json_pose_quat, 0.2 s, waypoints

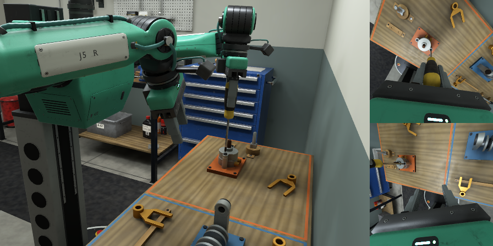R 448 -232 193, 16 39 -91, 11 -92 -38, 52. L 527 -29 216, -2 -3 -100, 31 -95 3, 29. Base. Camera 616 -777 398, -26 91 -32, 96 29 4
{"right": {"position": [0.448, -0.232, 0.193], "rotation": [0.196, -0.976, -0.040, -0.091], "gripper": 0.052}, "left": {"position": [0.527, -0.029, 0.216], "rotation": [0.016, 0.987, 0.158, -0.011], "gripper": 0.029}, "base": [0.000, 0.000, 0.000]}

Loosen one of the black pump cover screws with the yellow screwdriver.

{"left": {"position": [0.528, -0.029, 0.215], "rotation": [0.008, 0.994, -0.112, -0.013], "gripper": 0.000}}
